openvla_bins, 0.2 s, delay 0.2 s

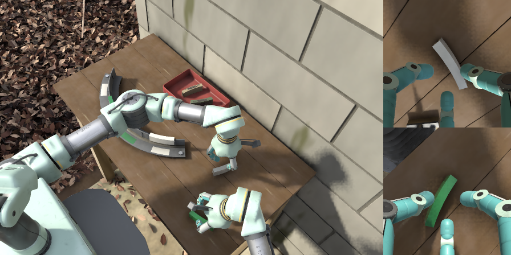R 39 263 992, -39 32 87, 53 -69 49, 38, tips 0 -27 147, 23 14 146, -23 13 146. L 114 106 1102, 6 54 84, 40 76 -51, 38, tips 0 27 147, 24 -14 146, -23 -13 147. Base. Camera 1037, 2 -57 -82

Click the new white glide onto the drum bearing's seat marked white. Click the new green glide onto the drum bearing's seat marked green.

128 133 136 128 128 128 50 128 129 128 127 128 128 129 128 128 128 133 136 128 128 128 49 128 127 128 127 128 128 129 129 128 128 128 128
